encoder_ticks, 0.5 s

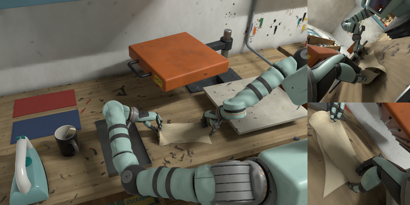R joints 119 26 -105 104 -142 71 -93, 491 72 14, 2 1 -100, 98 21 2, 32, tips 12 17 104, 18 62 105, 3 61 105. L joints 49 51 -10 69 156 -119 -37, 531 278 41, -4 -44 -89, 7 89 -45, 0, tips 13 -31 106, 17 -44 106, 3 -42 108. Torso joints 185. Camera -271 556 832, 75 -24 -61, -32 -95 -1
3398,2344,848,3229,438,2856,991,32,12,17,104,18,62,105,3,61,105,2601,2630,1930,2835,3825,695,1628,0,13,-31,106,17,-44,106,3,-42,108,185

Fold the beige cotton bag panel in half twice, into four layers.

3396,2350,846,3231,438,2852,989,33,13,17,104,18,62,105,3,62,105,2611,2609,1927,2791,3821,685,1601,0,14,-46,101,16,-34,103,4,-34,103,185
